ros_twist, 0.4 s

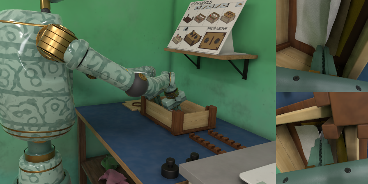R 655 -96 884, 41 0 -91, -91 0 -41, 2. L 657 101 884, 41 0 -91, -91 0 -41, 2. Base. Camera -105 -1129 1307, 44 87 -23, 89 -45 2

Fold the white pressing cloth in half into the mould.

right_twist: {linear: {x: -0.022, y: 0.000, z: -0.023}, angular: {x: -0.01, y: 0.29, z: 0.00}}
right_gripper: {position: 0.001}
left_twist: {linear: {x: -0.022, y: 0.002, z: -0.024}, angular: {x: 0.00, y: 0.29, z: -0.01}}
left_gripper: {position: 0.001}
cmd_vel: {linear: {x: 0.000, y: 0.000}, angular: {z: 0.000}}
